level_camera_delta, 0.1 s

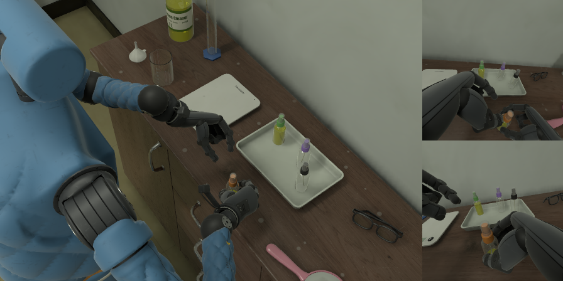R 38 1223 785, -26 68 69, 94 0 35, 26, tips 17 24 123, 25 66 125, 6 68 124, -13 40 59. L 6 1113 829, 39 75 -54, -67 -17 -72, 18, tips 17 -23 124, 26 -70 125, 6 -44 75, -13 -40 67. Camera 1273, -1 79 61, 100 2 0

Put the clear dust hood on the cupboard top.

R500500500500500500485t502526492i499486496m500487495r500500499 L506513490500500500496t500496499i500503500m500500500r500500499
